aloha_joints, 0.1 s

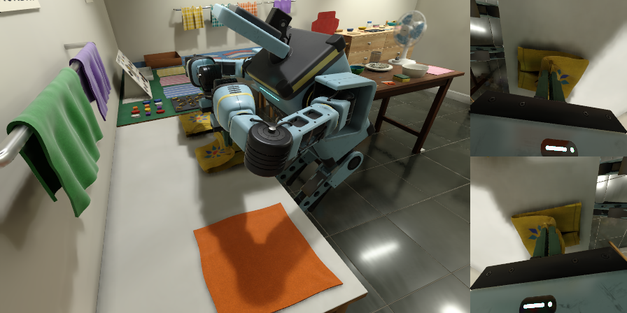R joints 126 32 -81 127 97 -90 5, 378 -73 890, 0 12 -99, -100 -1 0, 4. L joints 126 31 -81 127 97 -90 6, 376 69 889, 0 -11 -99, 100 0 0, 5. Torso joints 304. Base. Camera 586 809 1349, -25 -79 -56, -94 33 -5
[2.194, 0.544, -1.412, 2.216, 1.692, -1.579, 0.111, 0.04, 2.207, 0.561, -1.422, 2.217, 1.695, -1.566, 0.089, 0.03, 0.304, 0.000, 0.000, 0.000]

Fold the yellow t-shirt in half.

[2.161, 0.543, -1.432, 2.272, 1.651, -1.562, 0.161, 0.03, 2.178, 0.563, -1.448, 2.274, 1.654, -1.544, 0.138, 0.03, 0.306, 0.000, 0.000, 0.000]
